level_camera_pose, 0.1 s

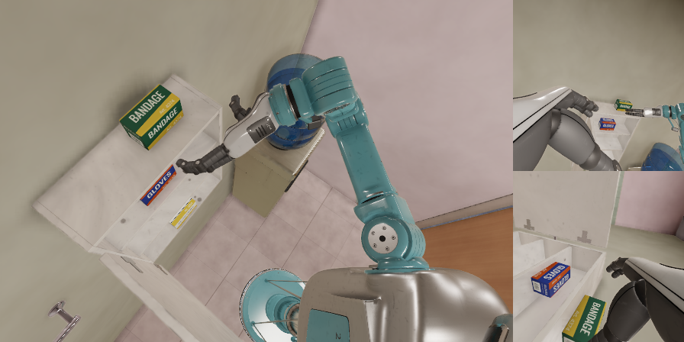R -36 462 250, -71 57 40, -49 0 -87, 96, tips 15 -34 109, 21 127 109, 4 127 111. L 29 304 -242, 36 50 79, 89 8 -45, 96, tips 15 12 123, 21 -106 124, 4 -106 125. Camera 2172, 11 93 35, 99 -11 0
R491616312429557540451500413096t500500500i500500500m500500500 L507576190536550579589508455096t500500500i500500500m500500500

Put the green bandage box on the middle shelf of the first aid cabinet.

R487616312429557540451500413096t500503503i500495504m500495504
